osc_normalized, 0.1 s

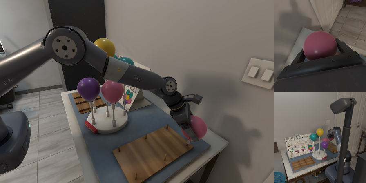R 761 -331 973, 46 -45 -77, -76 -64 -8, 98. Base. Camera 321 -548 1340, 50 74 -45, 84 -54 5

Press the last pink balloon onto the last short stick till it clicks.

[0.002, 0.004, 0.001, 0.000, 0.000, 0.000, -0.64, 0.000, 0.000, 0.000]
